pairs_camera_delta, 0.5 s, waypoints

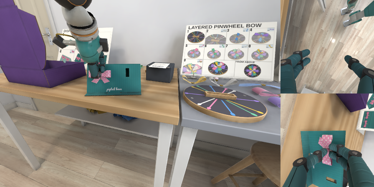R -147 -76 382, -13 44 89, -8 -90 43, 2, tips 0 -8 144, 12 12 146, -12 11 146. L -321 -4 88, 0 87 49, 8 49 -87, 85, tips 0 52 145, 12 -50 146, -12 -50 147. Base. Head -24 25. Camera 171, 0 -90 -43

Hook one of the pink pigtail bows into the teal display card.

R: position x=+0 y=+14 z=-1 grip=-2 thumb thumb_x=+0 thumb_y=+5 thumb_z=-2 index index_x=+0 index_y=-1 index_z=+0 middle middle_x=+0 middle_y=-2 middle_z=+0 | L: position x=+0 y=+0 z=+0 grip=+1 thumb thumb_x=+0 thumb_y=+0 thumb_z=+0 index index_x=+0 index_y=+0 index_z=+0 middle middle_x=+0 middle_y=+0 middle_z=+0 | base forward=+0 left=+0 turn_left=+0.0
